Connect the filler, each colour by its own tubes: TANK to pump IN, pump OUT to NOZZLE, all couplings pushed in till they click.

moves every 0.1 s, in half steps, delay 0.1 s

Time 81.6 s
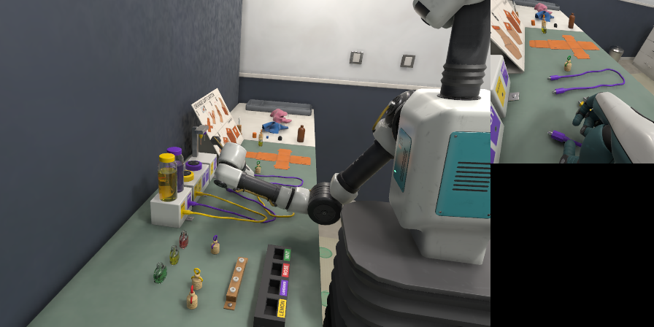C521 R497632537471591530571500570013t517527607i517567608m507544575r490541566l478539560e564612475

R499534501500498500500
R500530500
R501518499500500500500
R500506497
hold
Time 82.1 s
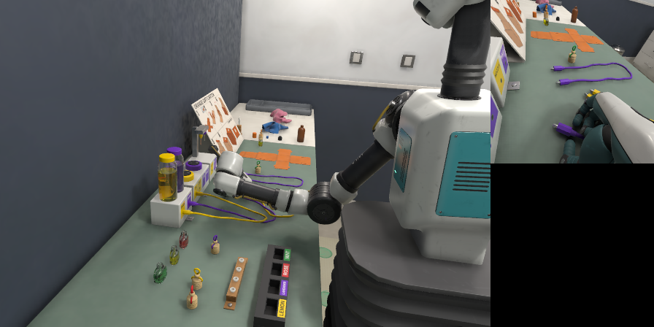C521 R496640538471591529571500571013t517527606i517567608m507544575r490541566l478539560e564613474

Rt501505500i501495500
hold
Ri500495500
Rt500502500i501495500
Ri501495500
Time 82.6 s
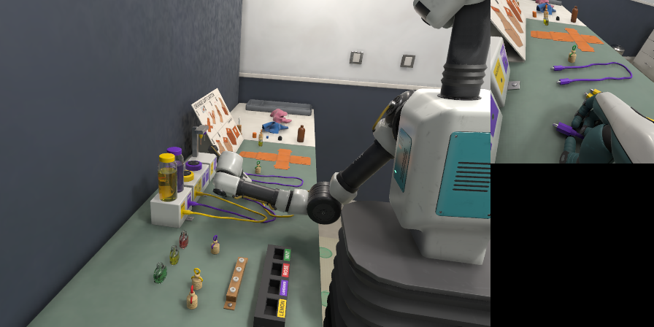C521 R496640538471591529571500571006t518532606i518562608m507544575r490541566l478539560e564613474

Rt500502500i501495500
Rt499503500i500495500
Rt500502500i499500500
Rt500501499i500498499m500500499l500500499
Rt500503498i501496497m500500497r500500497l501500497
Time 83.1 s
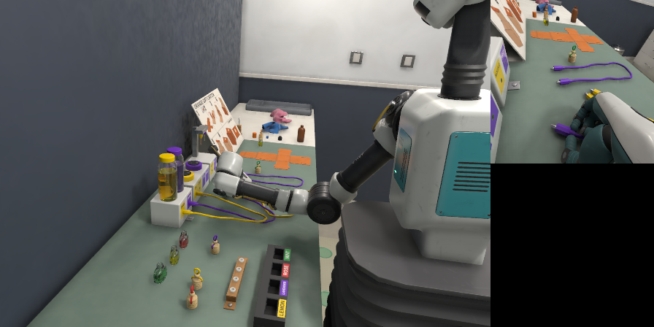C521 R496640538471591529571500571000t518534607i519556608m507544575r490541566l478539560e564613474

Rt500505497i501494496
Ri501494497m500500497r500500497l501501497
R501500499t500503499i500497499m500500497r500500497l501500497
Rm500500497l500500498
Rm500500497r500500497l500500498
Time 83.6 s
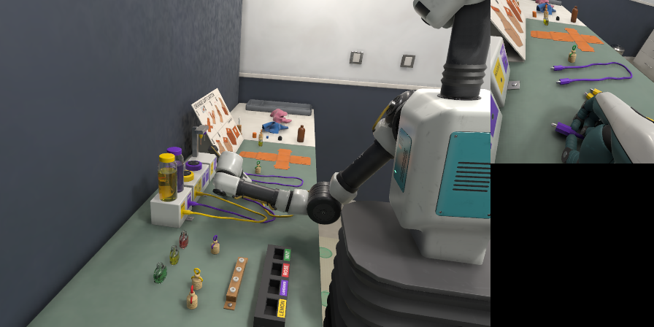C521 R496640538471591529571500571000t518535606i519554607m507544570r490541562l479540556e564613474

Rm500500497r500501498
Rl500501499
R501488499t500506498i501494498
R501468499t501509496i502491496m500500499r499501499l500501499
R497456497501494504500t501511494i502490494m500501498r499501498
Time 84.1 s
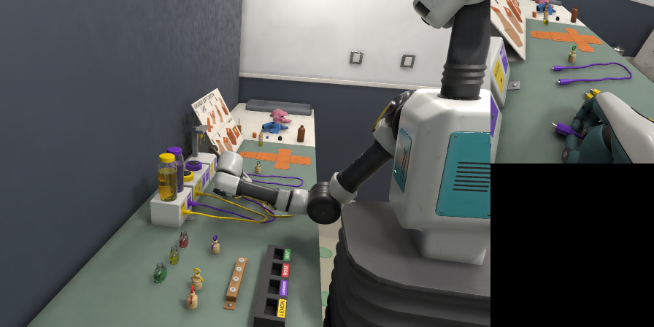C521 R496639538471591529571500571000t518535606i519554608m507544567r490541559l479540553e564613474

R493458496501484513500t501511494i502490494m500501498l500501498
R492464494501476518500t501511494m500501498r500501498
R492472494501472521500m500500498
R490476496501472521500
R490478496501472521500
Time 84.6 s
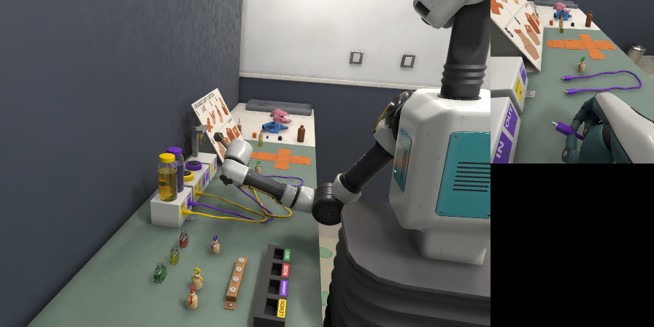C521 R494629537456587524558507581000t518536606i519553607m507545564r490543557l478542551e570615476

R489478494501472521500
R489480494501472521500
R489480494503472520500
R489480494503472520500
R490482496501474518500
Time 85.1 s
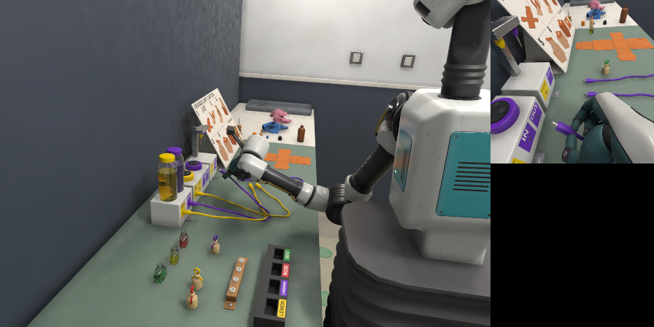C521 R490622536436576511533514593000t518536606i519553607m507545563r490543556l478542551e581617482

R493486496500482514500
R496492496501488510500
R497496497
hold
hold
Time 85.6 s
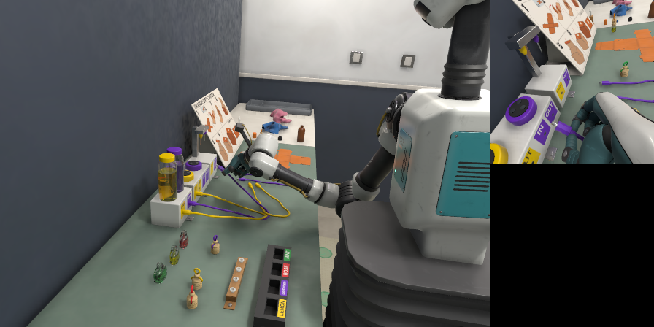C521 R488619535427569501517516597000t518536606i519553607m507545563r490543556l478542551e588617487

hold
R500506500496498493500
R497512500492496486500
R497518500488494479500
R497522500486494474500
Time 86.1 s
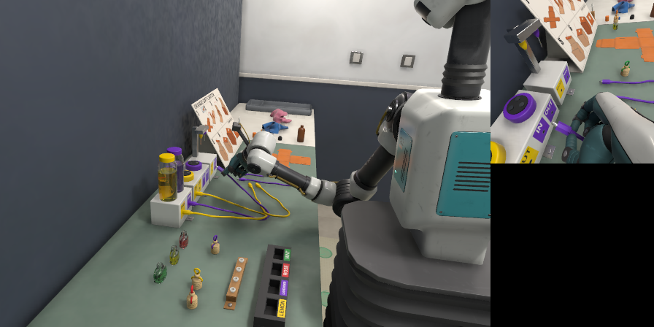C521 R487621535432573497516519597000t518536606i519553607m507545563r490543556l478542551e586616488

R496522501486494472500t501512494i502489494
R494522500485494470500t501511495i502490495
R494522500485492470500
R494522500486492472500i502490494
R496522501485494473500
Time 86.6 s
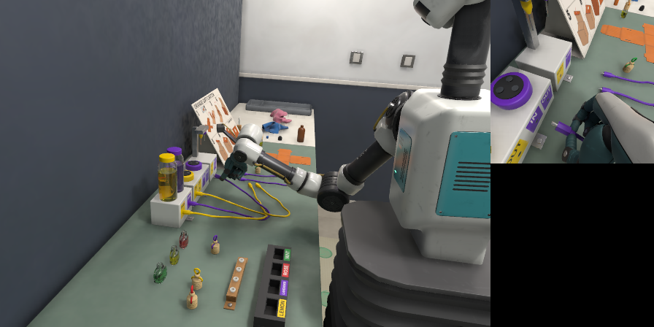C521 R487627535454587482517528595000t518536606i519553608m507545563r490543556l478542551e575611490

R494520500486494474500
R492516500490496481500
R487512501493496487500
R480508503
R477504502
